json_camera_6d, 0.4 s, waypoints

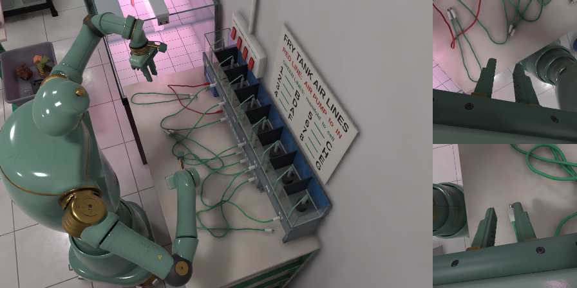R -150 128 1416, -24 4 97, 91 -33 24, 26. L -243 -258 1366, 15 58 80, -40 77 -49, 26. Base. Camera 1351, 2 -53 -85
{"right": {"position": [-0.150, 0.128, 1.416], "rotation": [-0.332, -0.942, -0.049, 0.912, -0.334, 0.240], "gripper": 0.026}, "left": {"position": [-0.243, -0.258, 1.366], "rotation": [0.902, 0.248, -0.353, -0.404, 0.774, -0.488], "gripper": 0.026}, "base": [0.000, 0.000, 0.000]}

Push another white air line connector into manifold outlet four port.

{"right": {"position": [-0.143, 0.160, 1.466], "rotation": [-0.366, -0.928, 0.067, 0.910, -0.342, 0.236], "gripper": 0.026}, "left": {"position": [-0.243, -0.258, 1.366], "rotation": [0.902, 0.248, -0.353, -0.404, 0.774, -0.488], "gripper": 0.026}, "base": [0.000, 0.000, 0.001]}
